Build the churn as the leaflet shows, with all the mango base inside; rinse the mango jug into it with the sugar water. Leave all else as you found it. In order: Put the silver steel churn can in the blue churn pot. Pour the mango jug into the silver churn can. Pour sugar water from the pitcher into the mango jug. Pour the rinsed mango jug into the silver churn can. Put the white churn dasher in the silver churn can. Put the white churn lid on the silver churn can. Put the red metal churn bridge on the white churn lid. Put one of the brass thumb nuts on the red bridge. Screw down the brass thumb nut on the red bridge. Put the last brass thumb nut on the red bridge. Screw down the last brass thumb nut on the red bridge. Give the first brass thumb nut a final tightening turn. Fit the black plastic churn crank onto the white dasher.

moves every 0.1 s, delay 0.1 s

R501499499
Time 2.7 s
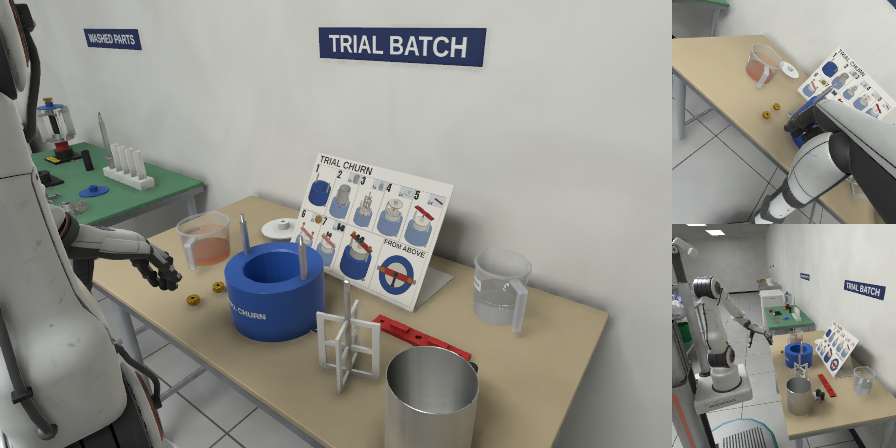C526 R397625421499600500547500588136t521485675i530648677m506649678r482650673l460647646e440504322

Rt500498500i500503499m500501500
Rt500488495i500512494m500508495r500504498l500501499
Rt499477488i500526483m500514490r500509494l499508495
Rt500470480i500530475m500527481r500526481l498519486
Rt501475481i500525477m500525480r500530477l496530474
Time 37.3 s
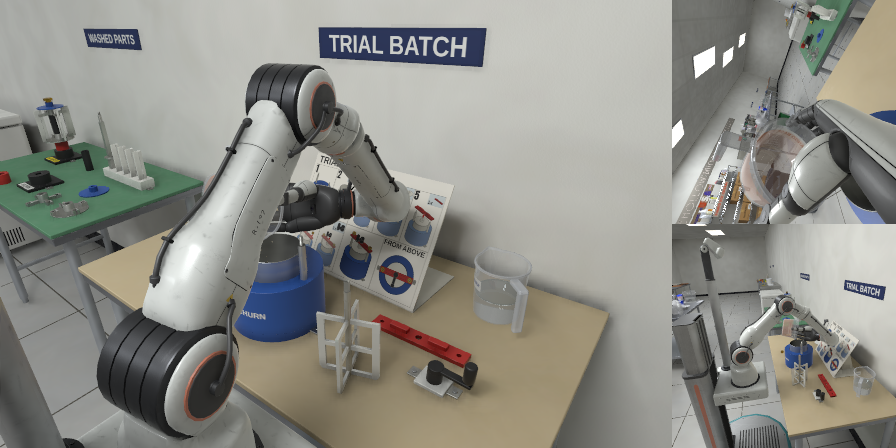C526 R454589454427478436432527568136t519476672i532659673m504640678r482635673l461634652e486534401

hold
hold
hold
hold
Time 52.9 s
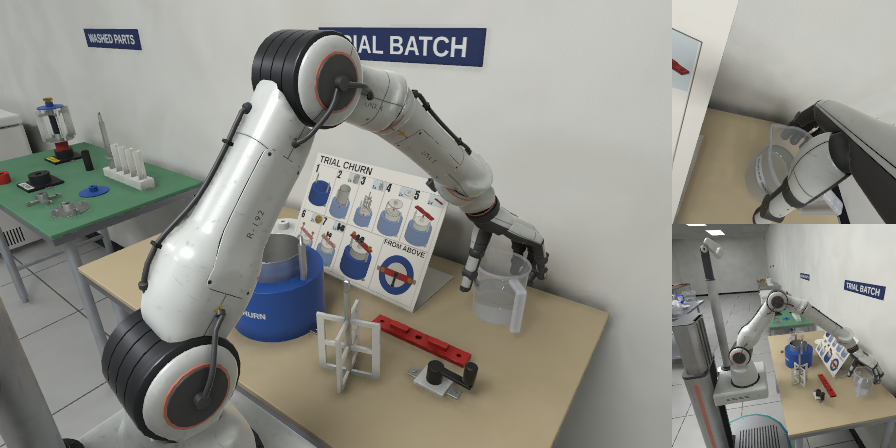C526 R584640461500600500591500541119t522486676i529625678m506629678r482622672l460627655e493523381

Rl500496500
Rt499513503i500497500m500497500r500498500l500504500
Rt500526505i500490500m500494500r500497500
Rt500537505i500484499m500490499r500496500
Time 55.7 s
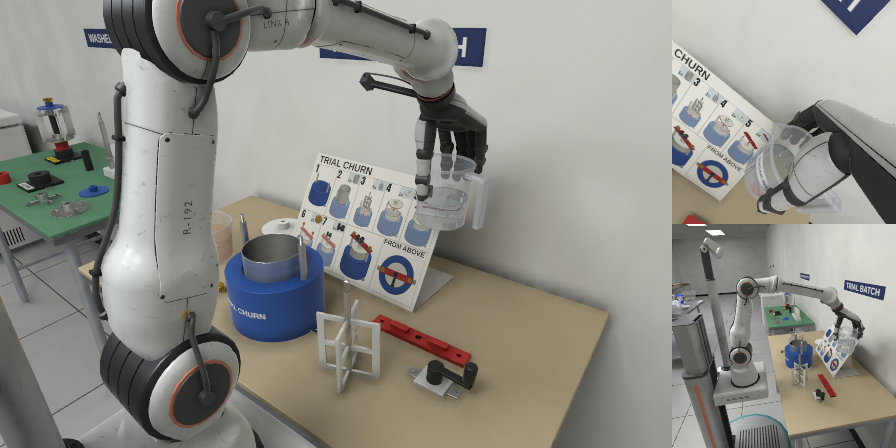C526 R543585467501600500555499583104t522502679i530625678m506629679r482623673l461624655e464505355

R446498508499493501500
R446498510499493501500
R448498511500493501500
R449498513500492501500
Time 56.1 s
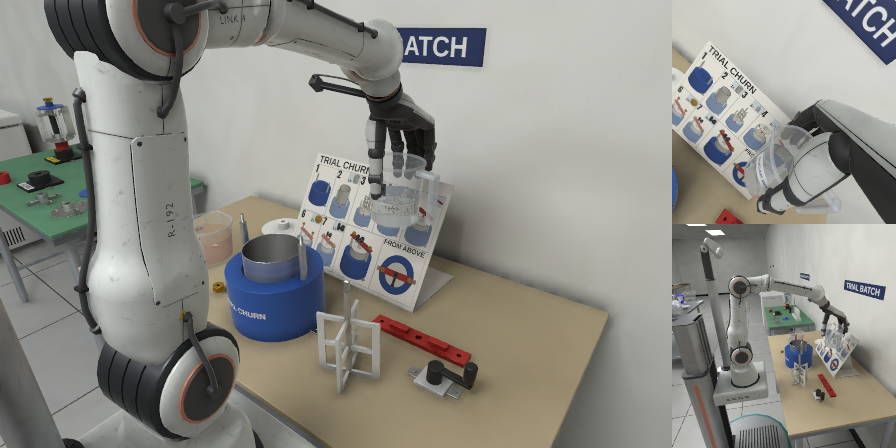C526 R520585471501600500546500589104t522502679i530625678m506629679r482623673l461624655e458504350

R449497516500492501500
R450498518500492501500
R451498520500491501500t499520502
R452497522501491501500
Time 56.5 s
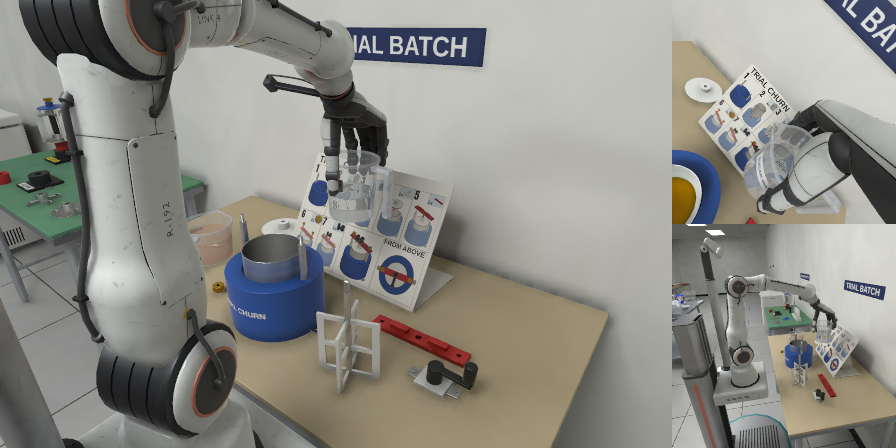C526 R497585479501600499535500594104t522502679i530625678m506629679r482623673l461624655e456504350

R453498523501491501500
R454498525500491501500
R456498528500491501500
R456498530501490501500
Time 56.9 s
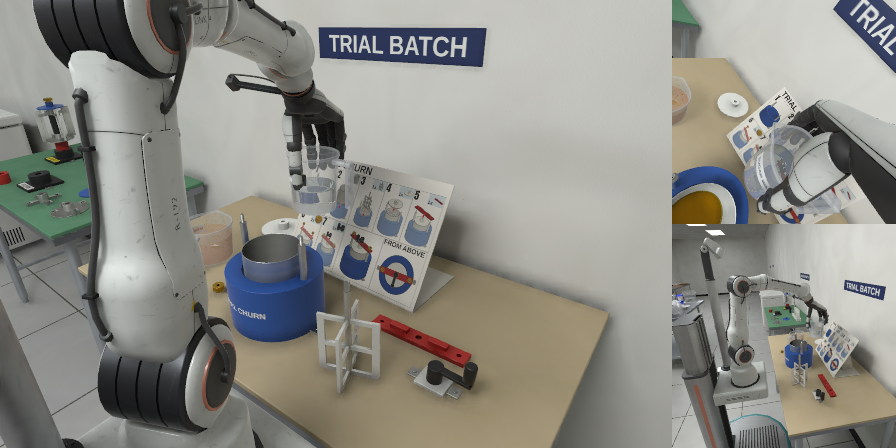C526 R476585490501600499521501598104t522501679i530625678m506629679r482623673l461624655e456505358

R458498530501490501500
R459497531501490501500
R459497533501490501500
R459497534502490501500
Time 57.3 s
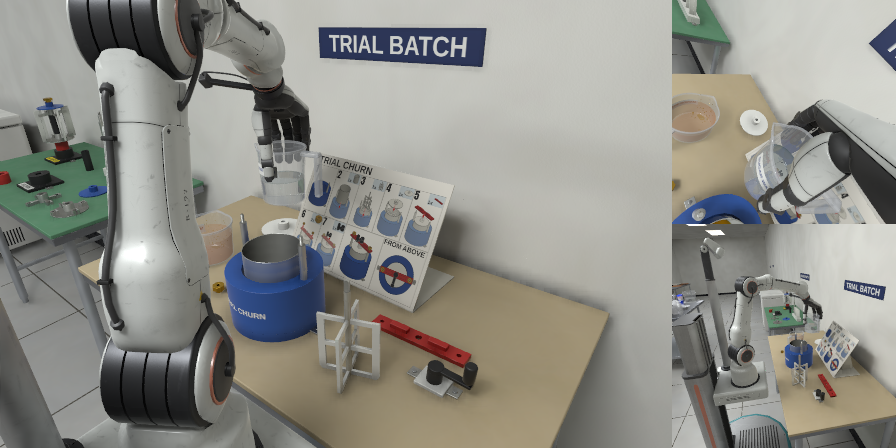C526 R457585504500600499506501600104t522501679i530625678m506629679r482623673l461624655e455508370

R459497534502490501500
R460498533501491500500
R460499533501490500500t498519502
R462507531502488501500
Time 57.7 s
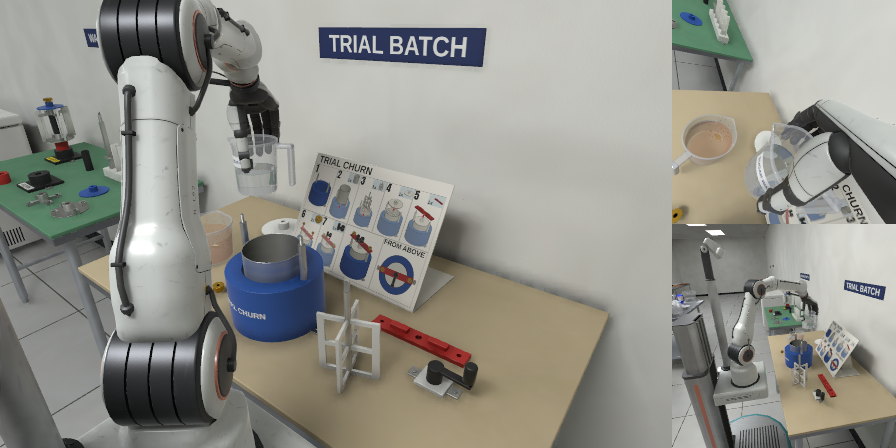C526 R439586519501600499490501600104t522501679i530625678m506629679r482623673l461624655e451515386

R468520526502486501500
R478533518501486500500
R490541509501487499500
R497538502502489496500
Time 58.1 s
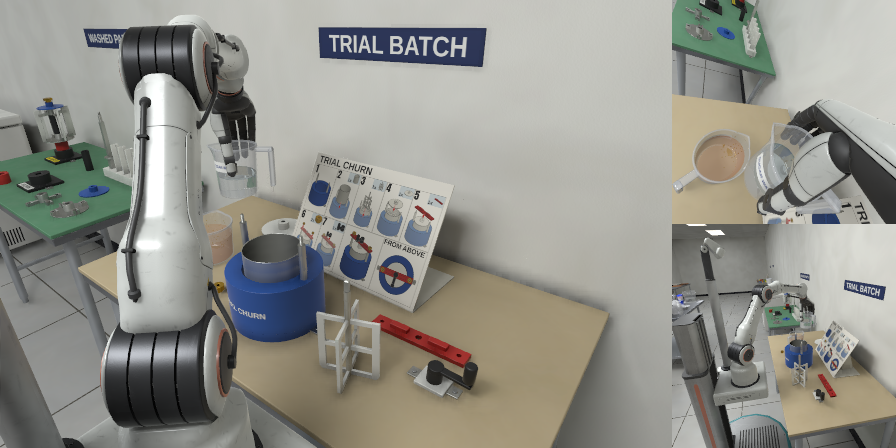C526 R426597529502600499469502595105t522501679i530625678m506629679r482623673l461624655e449523398

R500523498503494491500
R499509498503498488500
R498501498503500487500
R498503499502500486500
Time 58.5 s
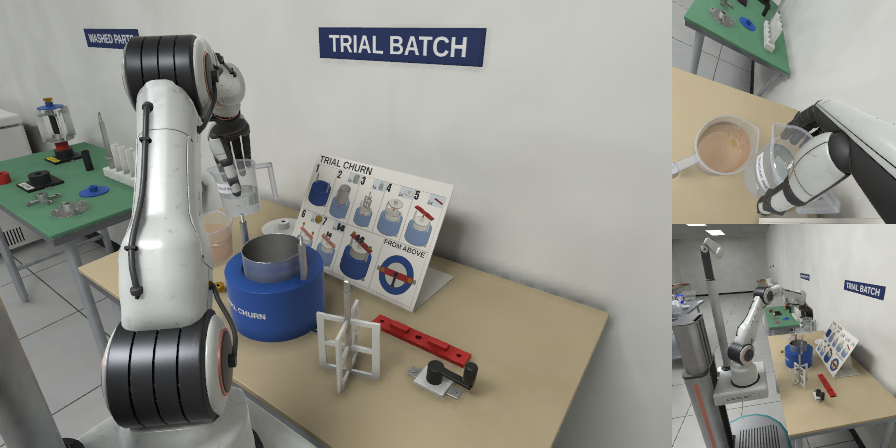C526 R426607529516599502462504593105t522501679i530625678m506629679r482623673l461624655e446523398

R498508499502500486500
R498513499502499486500
R498515498502499487500
R498512498502500489500
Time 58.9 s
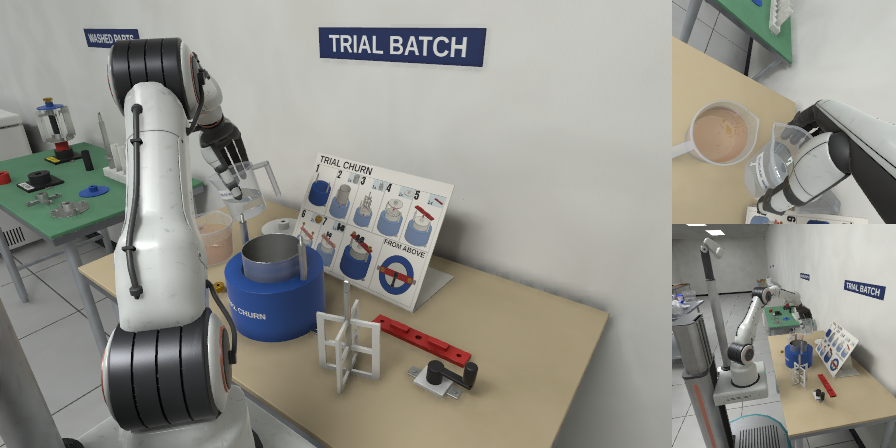C526 R426612530535594504463509593105t522501679i530625678m506629679r482623673l461624655e441525399

R498505498
hold
hold
hold
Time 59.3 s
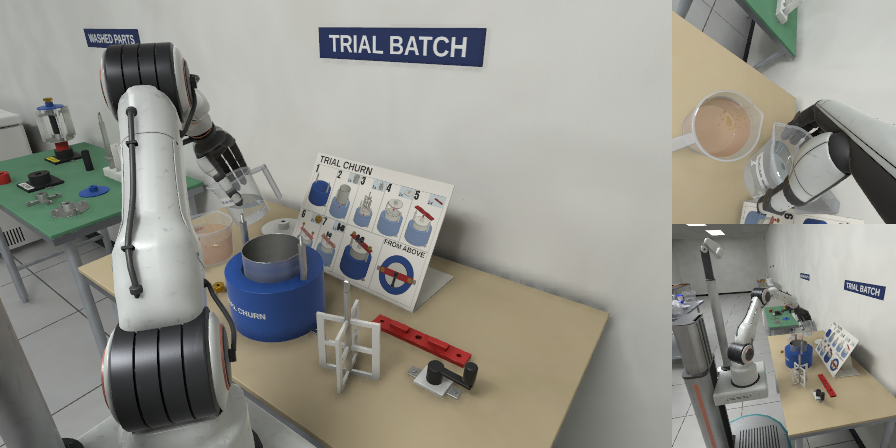C526 R426615530541591505464511593105t522501679i530625678m506629679r482623673l461624655e440526400

R500506499501499492500
R500514498501498485500
R498517498501498483500
R498512498502498483500
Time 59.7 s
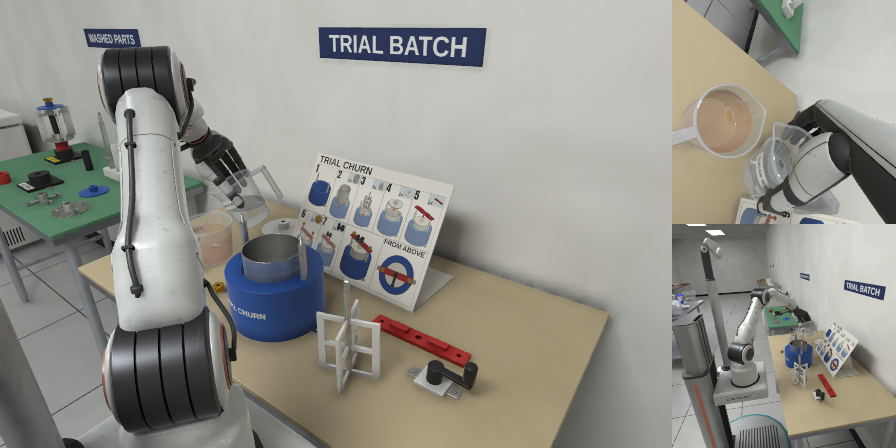C526 R426619529553585506465515592105t522501679i530625678m506629679r482623673l461624655e436529402

R498507498502498483500
R498503498502498483500
R498502498502498483500
R497503498502498483500
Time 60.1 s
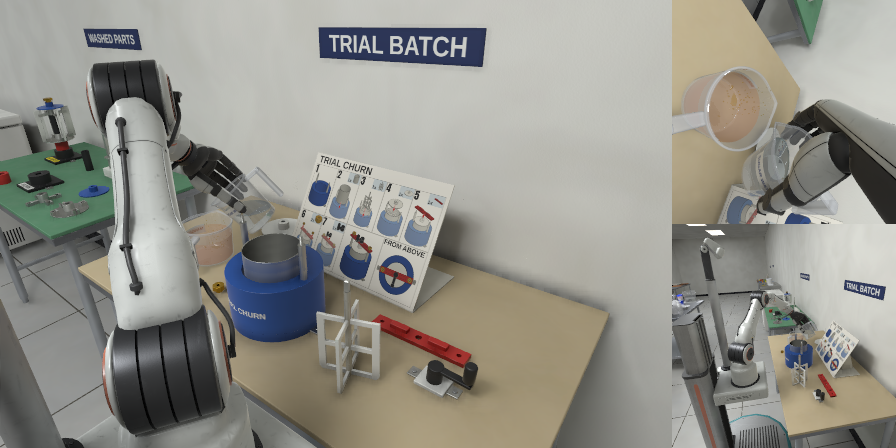C526 R427623530571569510467521592105t522501679i530625678m506629679r482623673l461624655e430533404

R496504498502498484500
R497504498502499486500
R498502498501500490500
R499501498500500494500
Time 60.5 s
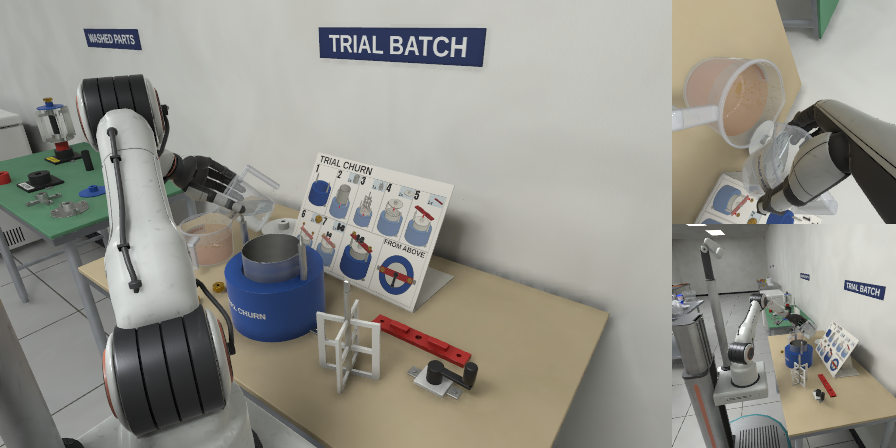C526 R426624529584553513470526592105t522501679i530625678m506629679r482622673l461624655e424538406

R500499498500500496500
R500500498501500496500
R499500499501500495500
R499498499501500495500
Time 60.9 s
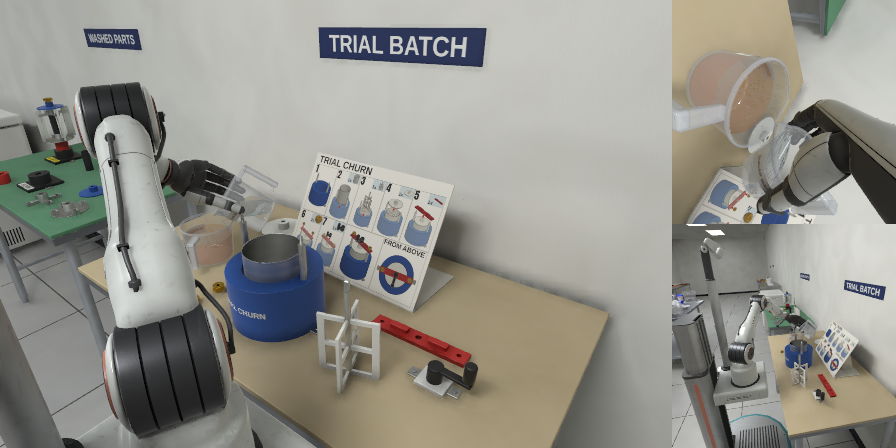C526 R426625529587547513472527592105t522501679i530625678m506629679r482622673l461624655e423540407

R499497498501500496500
R499497498500499496500
R499497498500499496500
R499497499501500496500
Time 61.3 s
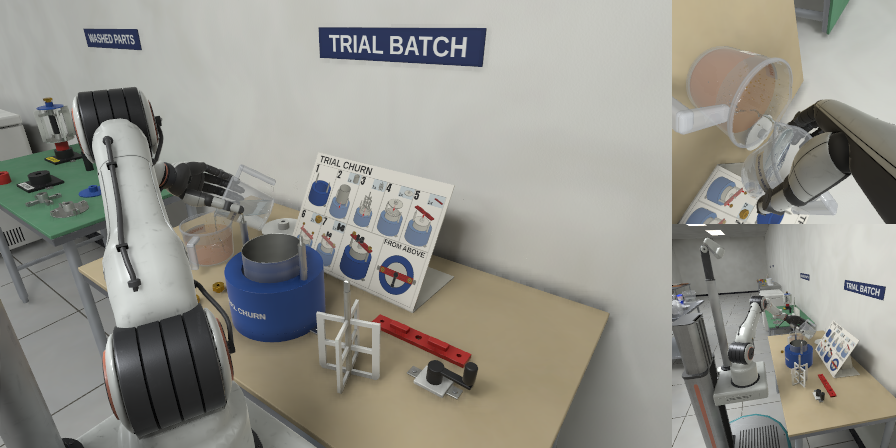C526 R426625529590542513473528592105t522501679i530625678m506629679r482622673l461624655e421541407

R499497499501501496500
R499497499501500496500
R499496498501500496500
R499497498500500496500
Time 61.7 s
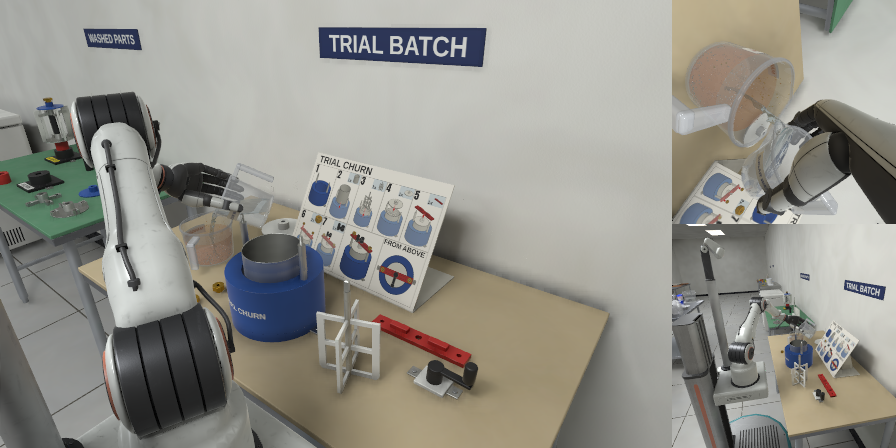C526 R426624529592537513475528593105t522501679i530625678m506629679r482622673l461624655e420543408

R499497499500500496500
R500497498501500496500
R500497498501500496500
R499497499501500496500
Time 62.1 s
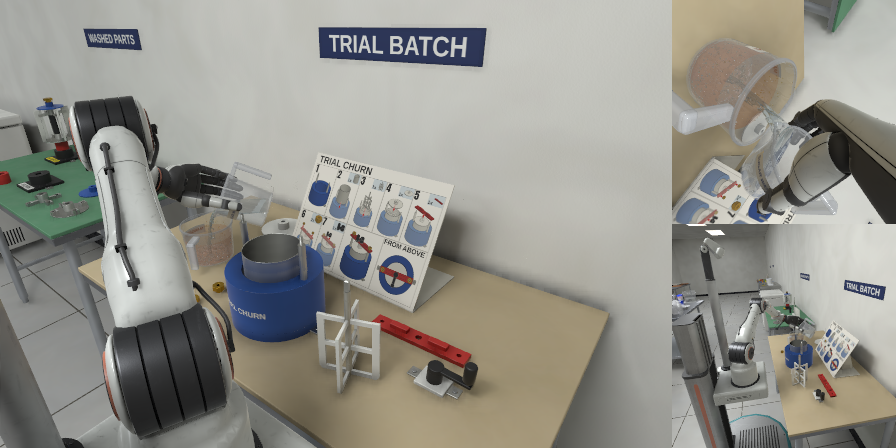C526 R426623529594532513477529593105t522501679i530625678m506629679r482622673l461624655e419544409

R499497499500500496500
R499497499500500496500
R499497498501500496500
R499498498501500496500
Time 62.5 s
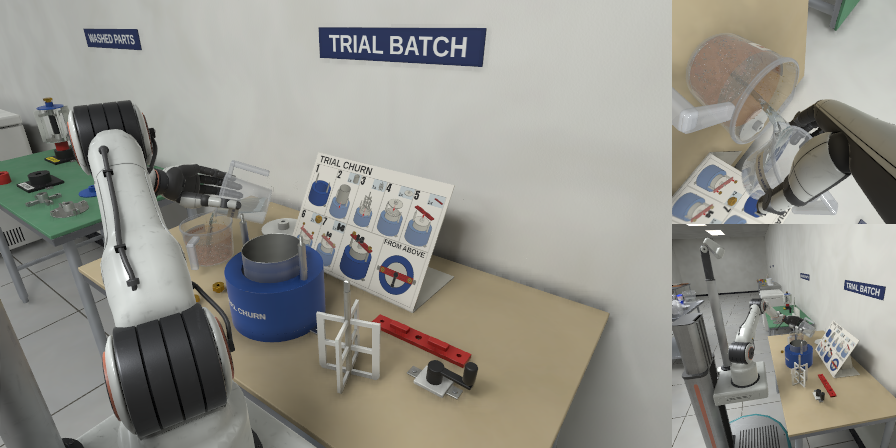C526 R425622529595528513478530593105t522501679i530625678m506629679r482622673l461624655e417546409

R499497498501500496500
R499497499500500496500
R499498499500500496500
R500499498501500496500
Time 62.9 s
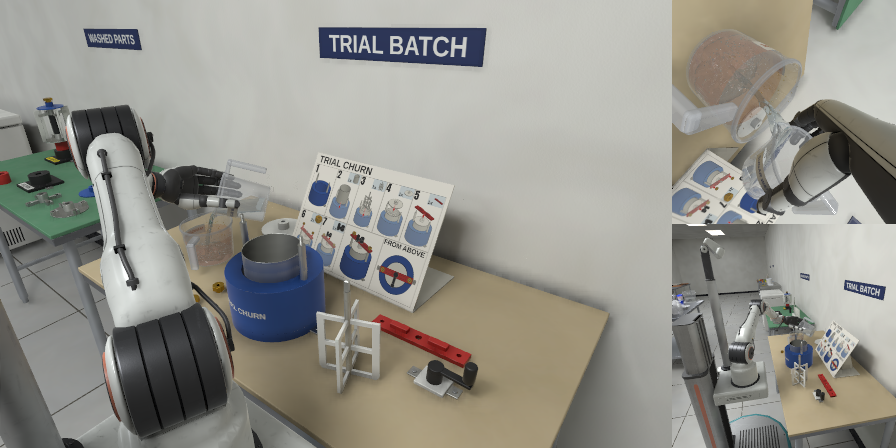C526 R425622529597522513480531593105t522501679i530625678m506629679r482622673l461624655e416548410

R500498499501499496500
R499498499501500496500
R499498498501500496500
R499499499500500497500
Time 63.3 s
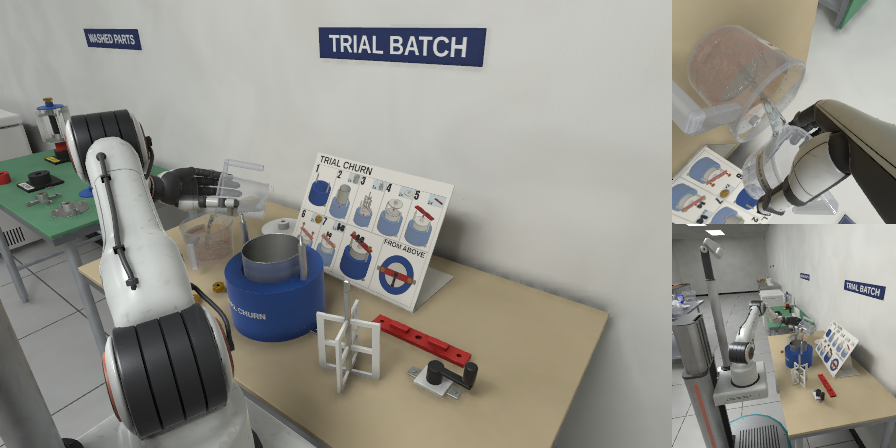C526 R424622529598517514482531593105t522501679i530625678m506629679r482622673l461624655e415550410

R499499499500500497500
R499499499501500496500
R499498498501500496500
R499497498500500496500
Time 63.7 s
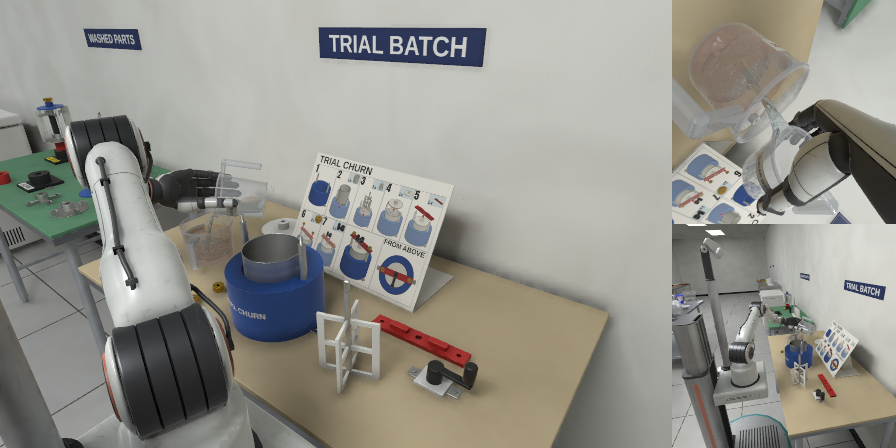C526 R424621529598512514483531594105t522501679i530625678m506629679r482622673l461624655e414552411

R499497498501500494500
R498498499501500492500
R498498499501500491500
R498497499501500491500t499521502m500489499r502494500
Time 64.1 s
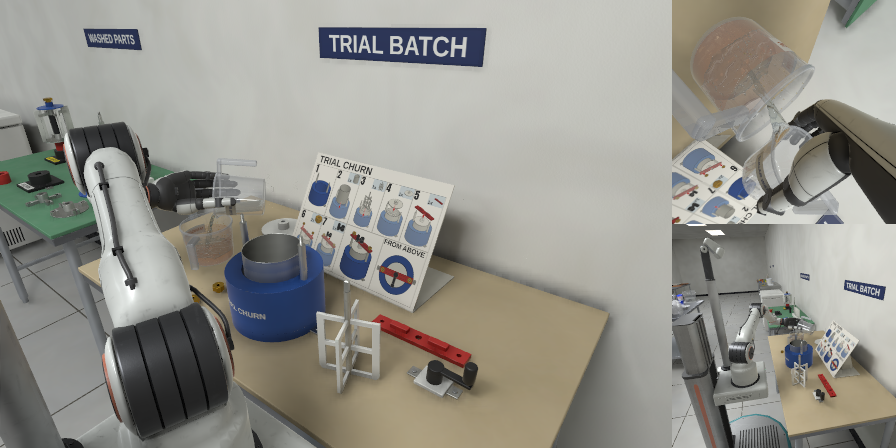C526 R423620529599502514486532594105t522501679i530625678m506629679r482623673l461624655e412556412

R497498498501500491500
R497499498501500491500
R497499498501500491500
R497497499502500491500
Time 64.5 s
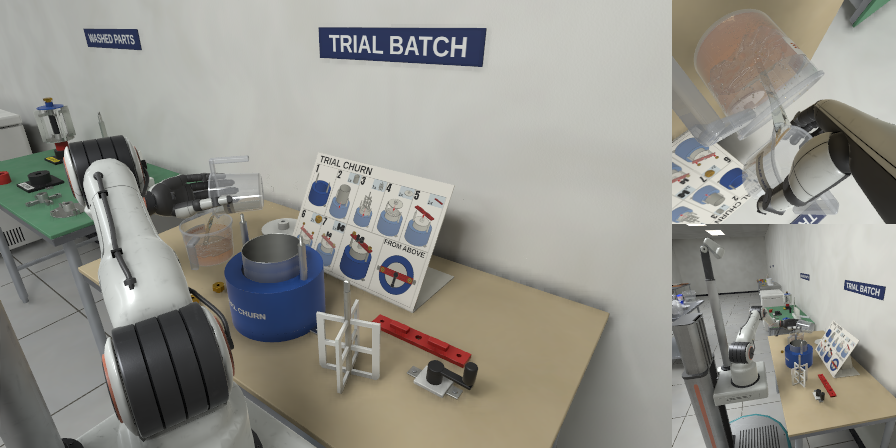C526 R422619529598489514490532594104t522502679i530625678m506629679r482623673l461624655e409561413

R497495498501500491500
R498494498501500491500
R499494499501499494500
R500498499
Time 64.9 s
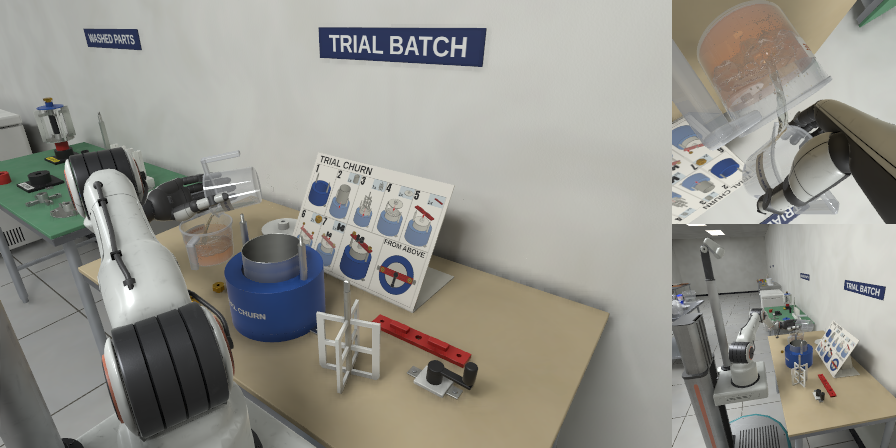C526 R421617529596477514494531595104t522502679i530625678m505629679r482623673l461624655e408565414

hold
hold
hold
hold
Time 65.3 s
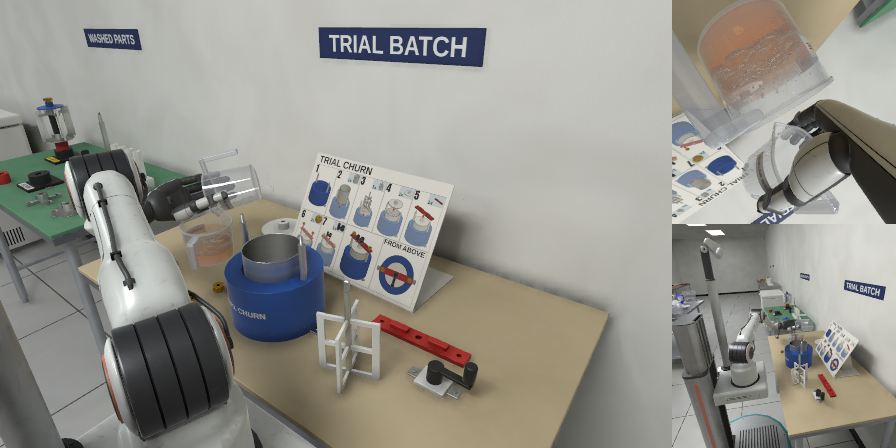C526 R420617529596476514494531595104t522502679i530625678m505629679r482623673l461624655e408565414

hold
hold
hold
hold
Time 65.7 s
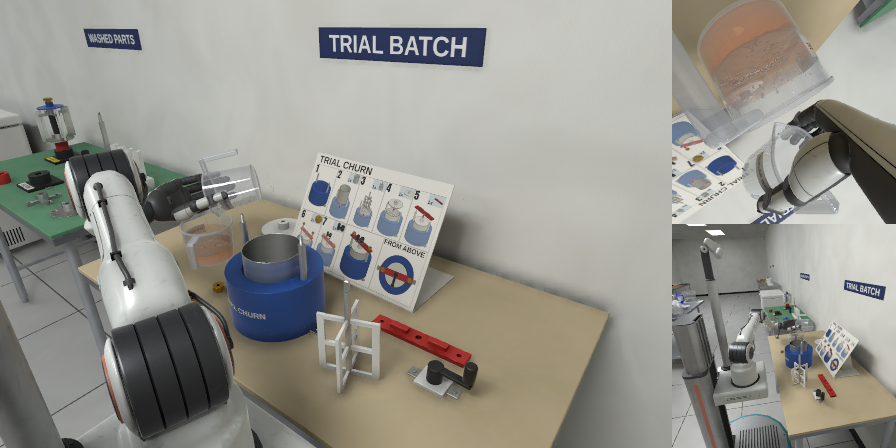C526 R420617529596476514494531595104t522502679i530625678m505629679r482623673l461624655e408565414

hold
hold
hold
hold
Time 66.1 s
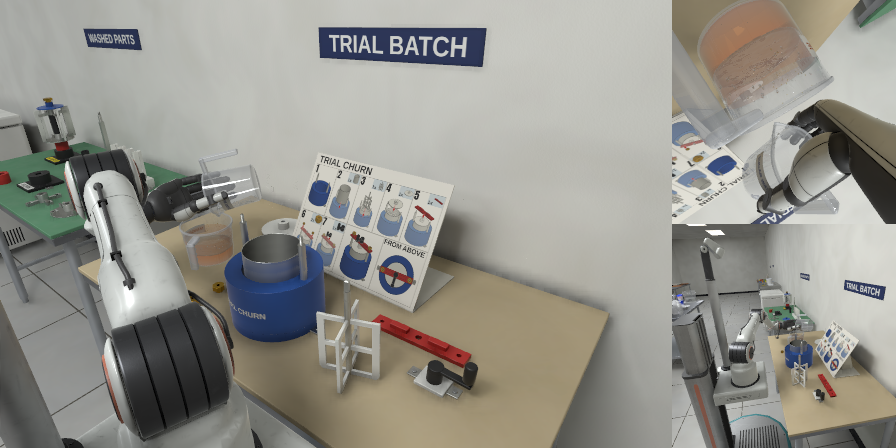C526 R420617529596476514494531595104t522502679i530625678m505629679r482623673l461624655e408565414

hold
hold
hold
hold
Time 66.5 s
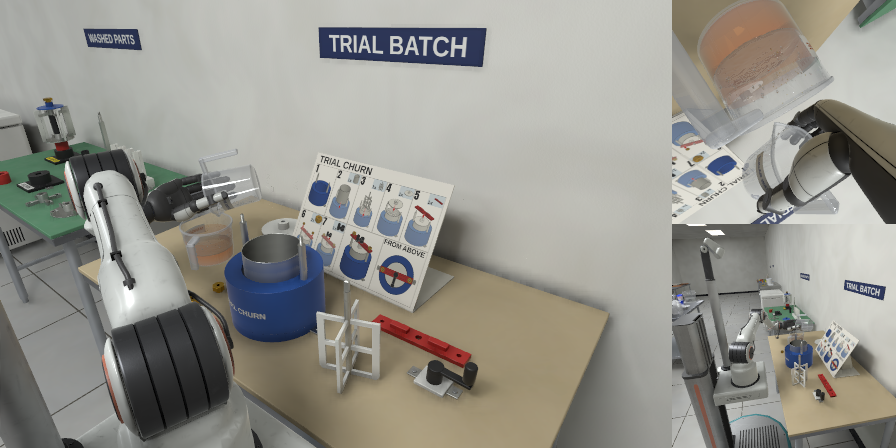C526 R420617529596476514494531595104t522502679i530625678m505629679r482623673l461624655e408565414

hold
hold
hold
hold
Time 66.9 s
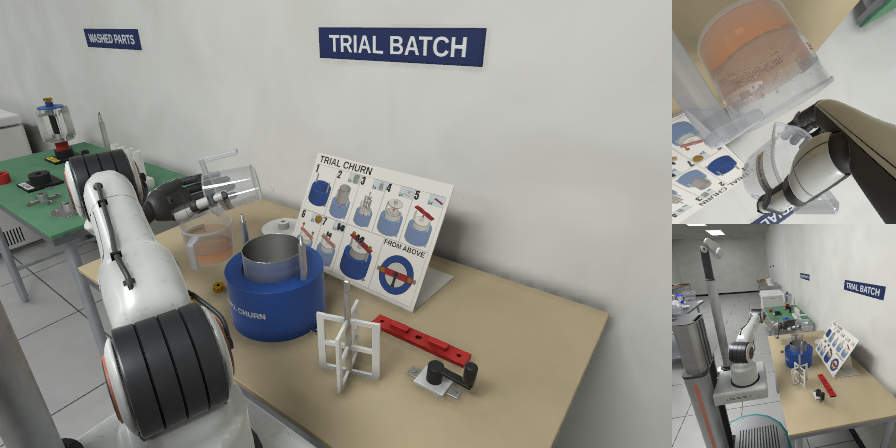C526 R420617529596476514494531595104t522502679i530625678m505629679r482623673l461624655e408565414

hold
hold
hold
hold
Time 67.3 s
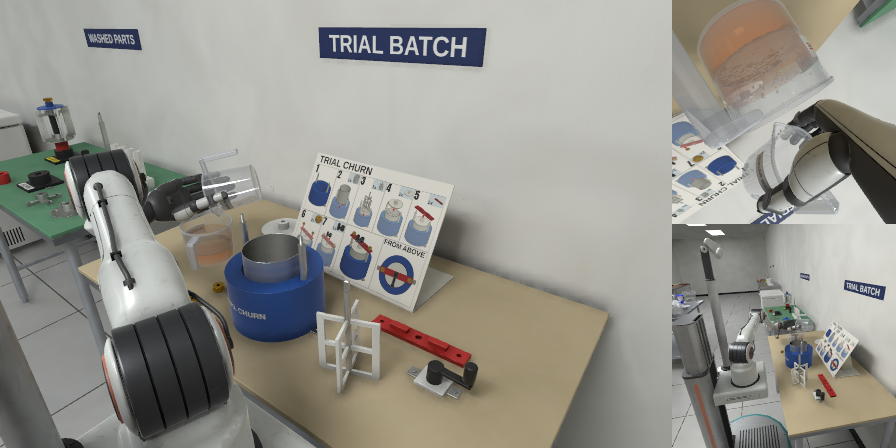C526 R420617529596476514494531595104t522502679i530625678m505629679r482623673l461624655e408565414

hold
hold
hold
hold
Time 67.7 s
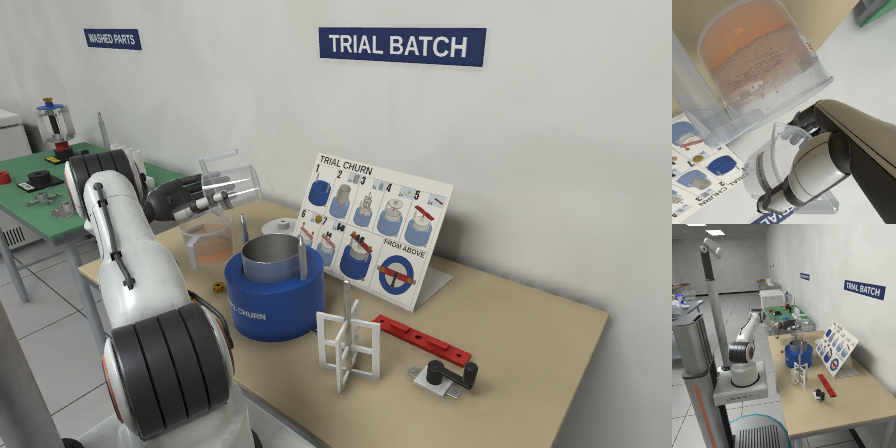C526 R420617529596476514494531595104t522502679i530625678m505629679r482623673l461624655e408565414

hold
R503501499499500508500
R506503499498500517500
R509502500497501524500
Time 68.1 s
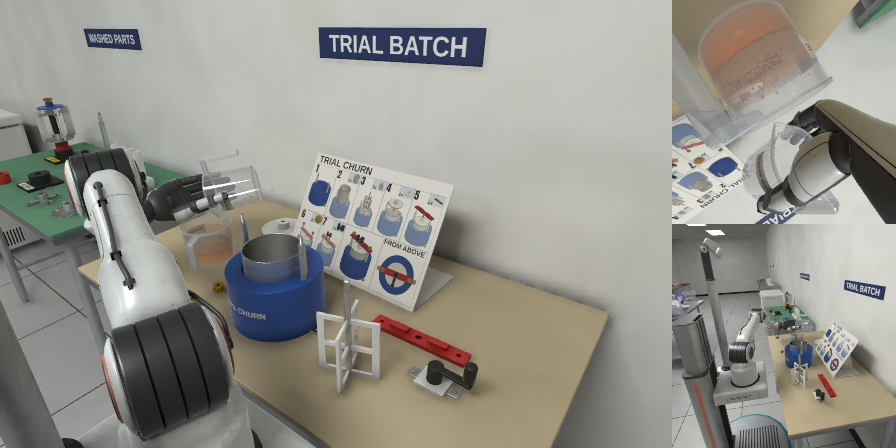C526 R421618529598484514491532594104t522502679i530625678m505629679r482623673l461624655e410560413

R512503500496501529500
R513500500496500533500
R514498500497500534500
R513494500497500535500
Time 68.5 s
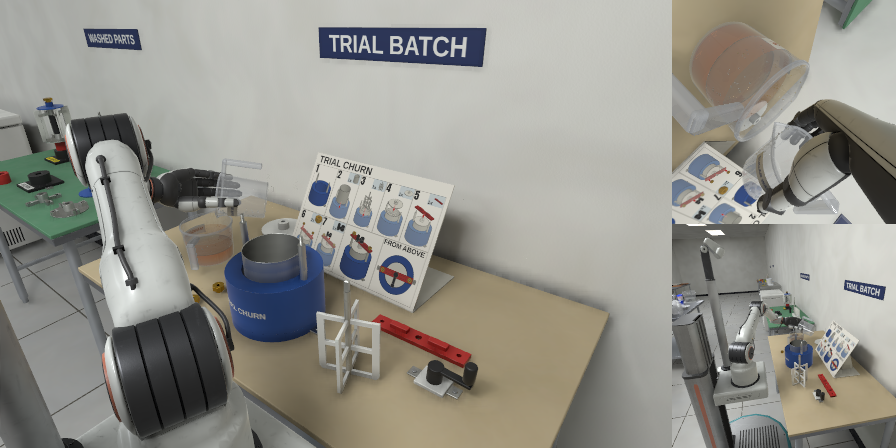C526 R426622529595527514478531593104t522502679i530625678m505629679r482623673l461624655e420543408

R513491500496500535500
R511485500496501533500
R509483500497501530500
R506481500497501528500
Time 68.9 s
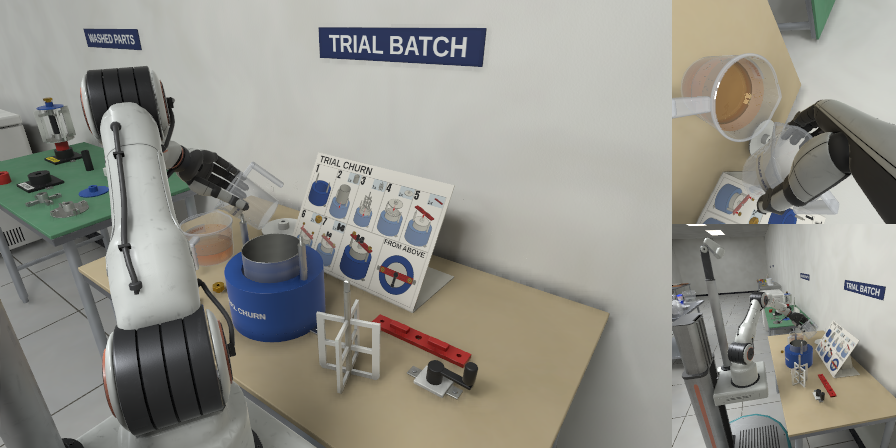C526 R429620529571570510465522591104t522502679i530625678m505629679r482623673l461624655e434529402

R504480499497501526500
R503479500497500525500
R503479499497500525500
R504480499497501525500
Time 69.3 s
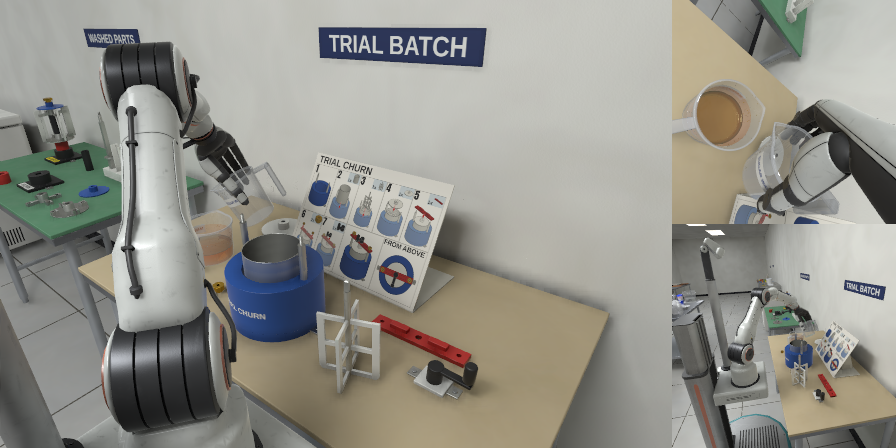C526 R428613529539592507458511590104t522502679i530625678m505629679r482623673l461624655e443524399

R503477499498502524500
R502469500498504520500
R503460498499508514500
R507455493500512507500
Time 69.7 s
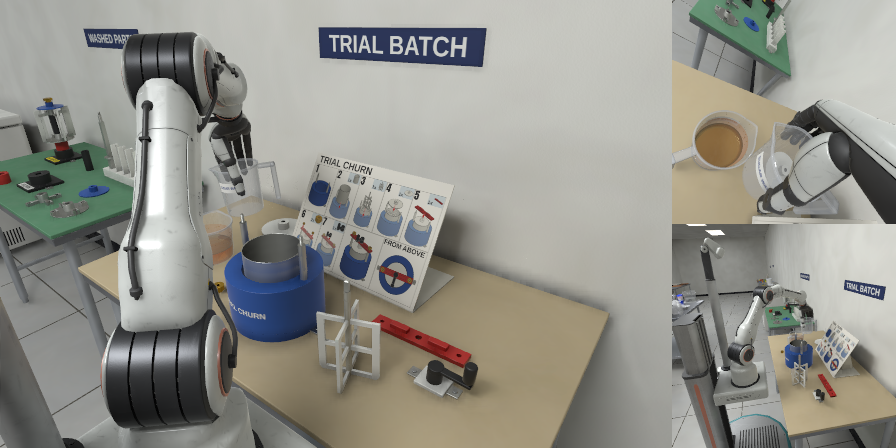C526 R428602530509600503461501592104t522502679i530625678m505629679r482623673l461624655e450522396

R514457487500514502500
R526469477500514500500
R537484468500513499500
R541493465500512499500
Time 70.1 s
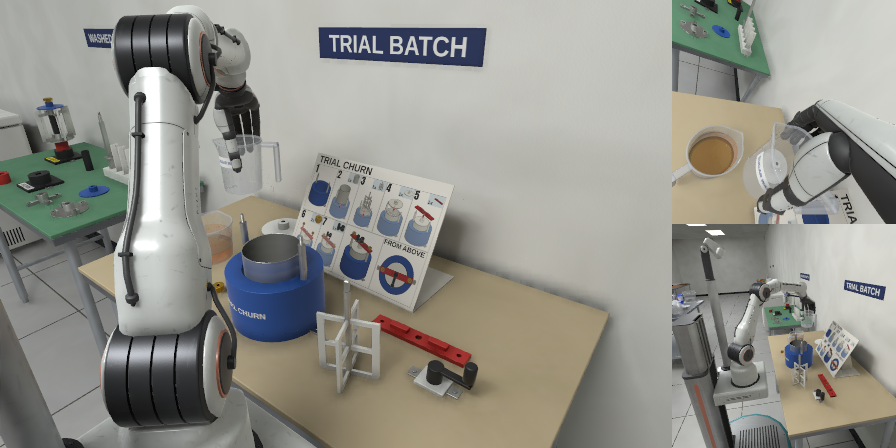C526 R436587522504600502481499598104t522502679i530625678m505629679r482623673l461624655e452514384

R541498464499510499500
R542500464499510499500
R541499465499510499500
R541499464499509499500
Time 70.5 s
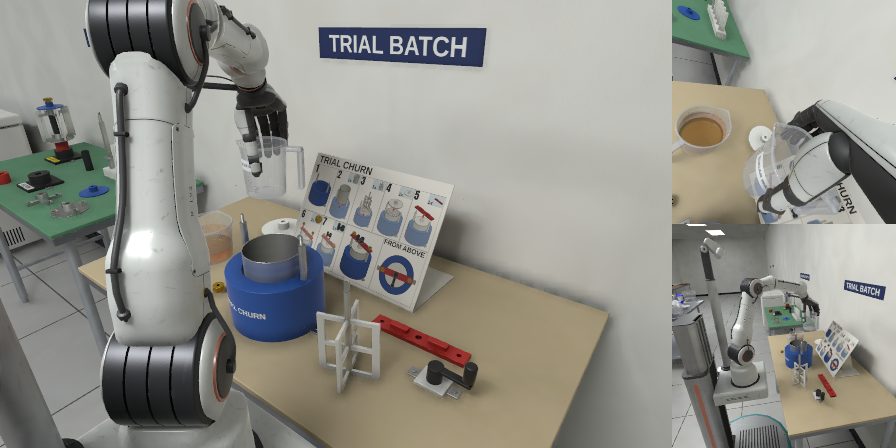C526 R454586507504600502497498600104t522502679i530625678m505629679r482623673l461624655e455508369

R542500464499509499500
R543499466498510498500
R544499467498510498500
R545500470499509499500
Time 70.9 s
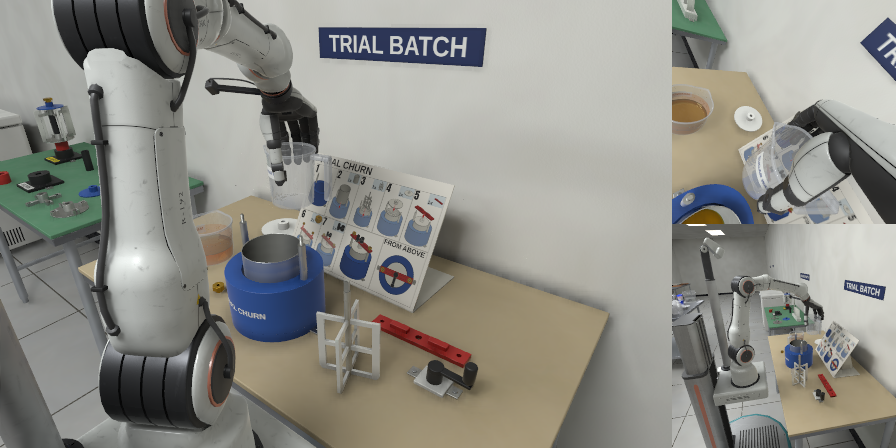C526 R473586493505600501513498599104t522502679i530625678m505629679r482623673l461624655e456505356

R546500471499509499500
R547499473499509499500
R548499475499508499500
R550500476498508499500
